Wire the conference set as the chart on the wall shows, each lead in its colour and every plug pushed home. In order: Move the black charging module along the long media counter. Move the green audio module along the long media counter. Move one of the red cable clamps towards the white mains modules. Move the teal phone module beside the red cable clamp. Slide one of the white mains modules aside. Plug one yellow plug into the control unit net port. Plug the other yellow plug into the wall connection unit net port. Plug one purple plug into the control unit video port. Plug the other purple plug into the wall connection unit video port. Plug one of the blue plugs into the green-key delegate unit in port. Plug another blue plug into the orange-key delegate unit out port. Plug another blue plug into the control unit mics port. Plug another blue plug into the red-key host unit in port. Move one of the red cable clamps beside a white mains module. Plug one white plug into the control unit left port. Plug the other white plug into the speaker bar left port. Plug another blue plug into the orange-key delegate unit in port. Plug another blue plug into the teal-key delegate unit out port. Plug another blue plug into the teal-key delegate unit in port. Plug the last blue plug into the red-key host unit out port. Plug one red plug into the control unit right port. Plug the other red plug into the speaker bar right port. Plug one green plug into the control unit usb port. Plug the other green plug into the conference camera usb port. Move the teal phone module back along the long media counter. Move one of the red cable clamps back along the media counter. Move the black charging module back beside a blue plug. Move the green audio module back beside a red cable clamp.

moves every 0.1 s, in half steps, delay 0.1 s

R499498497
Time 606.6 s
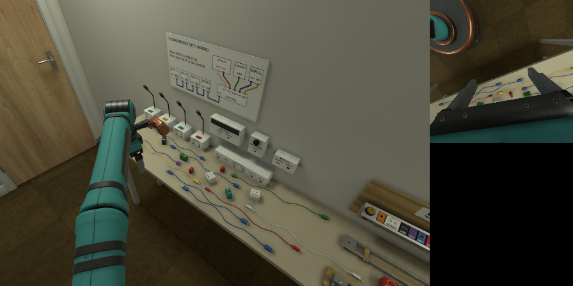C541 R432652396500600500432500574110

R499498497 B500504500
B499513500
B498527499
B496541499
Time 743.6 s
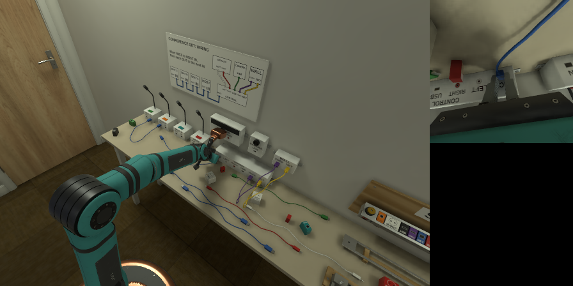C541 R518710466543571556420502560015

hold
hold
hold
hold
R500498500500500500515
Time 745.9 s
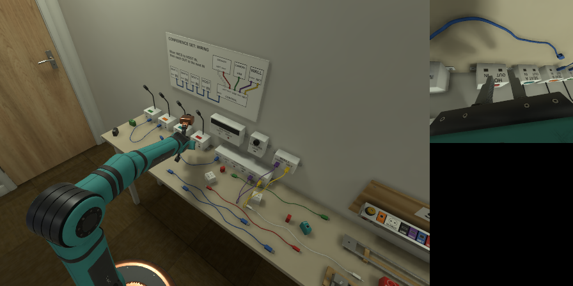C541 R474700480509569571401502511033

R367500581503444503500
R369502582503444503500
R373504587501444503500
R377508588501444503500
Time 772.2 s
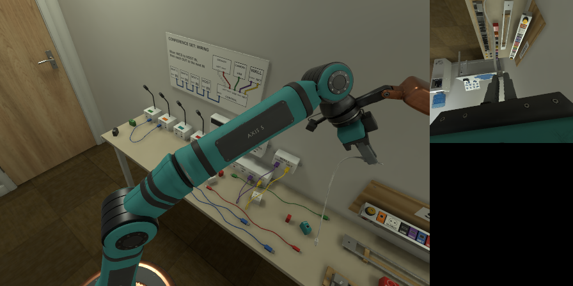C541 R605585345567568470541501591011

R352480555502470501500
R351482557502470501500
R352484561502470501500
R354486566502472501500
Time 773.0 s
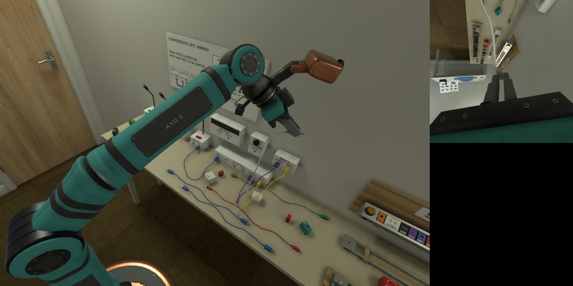C541 R562580364573567490513500599011

R378500604499486502500
R385504610500488500500
R390506614500490500500
R391508616502492501500
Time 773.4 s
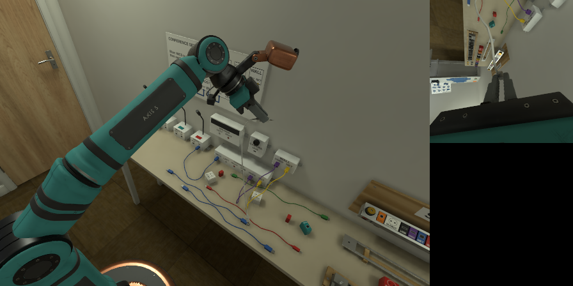C541 R543581380574568495506501600011

R393506617501492503500
R393506617501494503500
R393506617501494503500
R393508617502494501500
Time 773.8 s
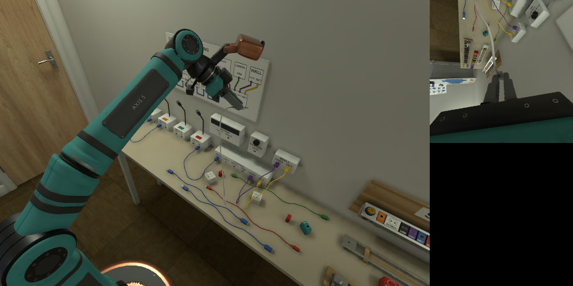C541 R525582400574568499501500600011

R393508617502492501500
R393506617500492500500
R392508619499492502500
R394508619499494502500
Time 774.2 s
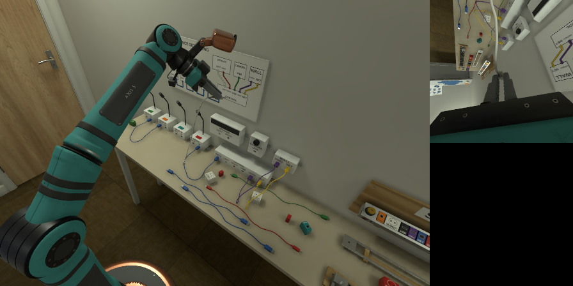C541 R511583415574568502498500600011

R392508619502494501500
R393508617502494501500
R393506617500492500500
R395508617499492502500
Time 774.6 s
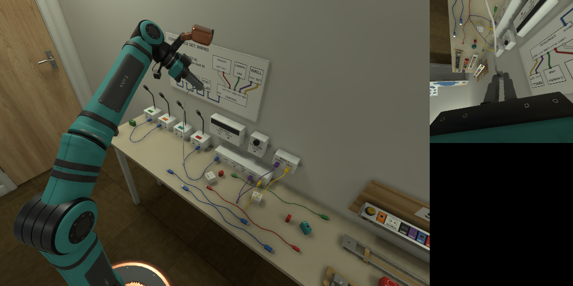C541 R495585433574568504495500600011

R395508617
R395508617502494501500
R393508617502494501500
R394506615502492501500
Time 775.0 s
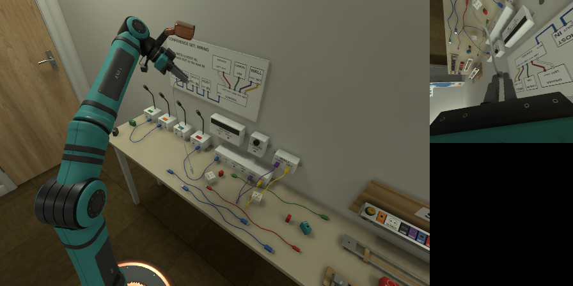C541 R479586451573568506491500600011

R394506615500492500500
R394506615500492500500
R394508615500494500500
R394508613500494500500
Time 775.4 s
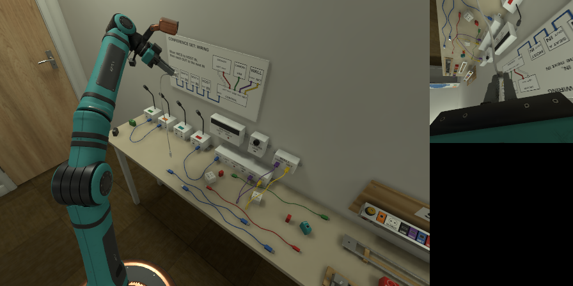C541 R462587469573568509487500599011

R397506610500494500500
R401506605500492500500
R413504594
R424504578
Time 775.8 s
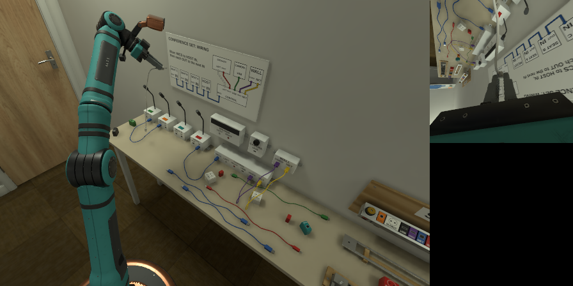C541 R447589487572568512483500599011

R442502561500496500500
R459502543
R476500524
hold
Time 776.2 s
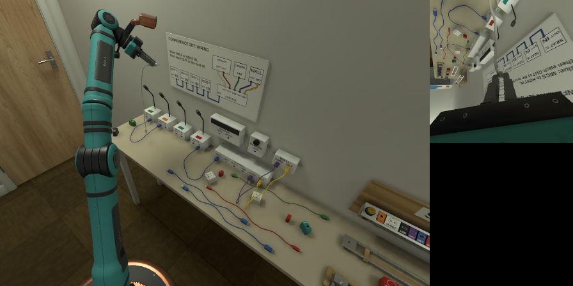C541 R438590497572568513481500598011

hold
hold
hold
hold
